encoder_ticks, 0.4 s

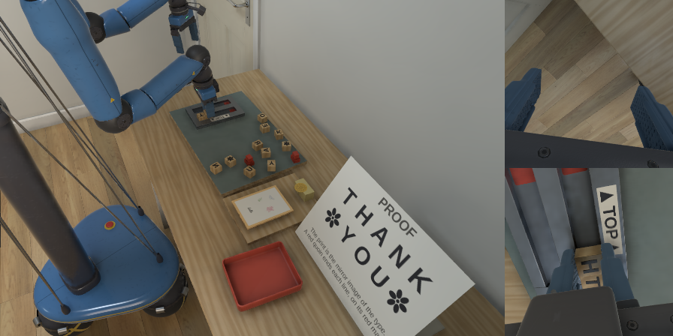R joints -9 3 99 3 -93 26, 484 -141 53, 14 8 -99, -28 -95 -12, 27. L joints -7 29 82 2 -106 118, 612 143 159, 9 -4 -100, -93 -35 -7, 94. Torso joints 740. Camera -132 -1029 817, 49 52 -70, 73 -68 0
1948,2085,3172,2084,988,2346,27,1967,2374,2984,2068,847,3394,94,740

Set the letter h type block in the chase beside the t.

1902,2099,3145,2012,971,2377,0,1967,2373,2985,2068,847,3395,94,740
